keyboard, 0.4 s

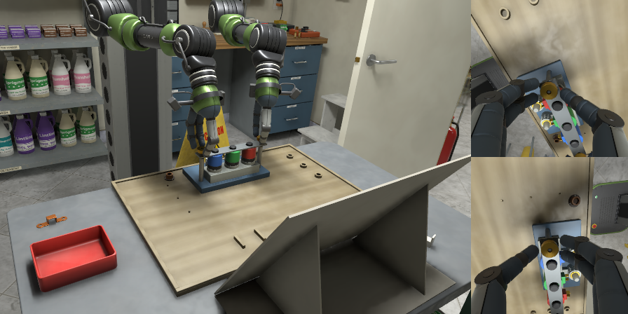R -51 403 836, -3 100 4, -50 -5 86, 29, tips 0 -23 145, 12 22 147, -12 22 147. L 96 402 925, -1 100 0, 6 0 -100, 28, tips 0 23 145, 12 -22 146, -12 -22 147. Base. Camera 523, 3 45 89, 100 -7 0

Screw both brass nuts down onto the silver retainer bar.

R> s1 q1 L> f1 x1
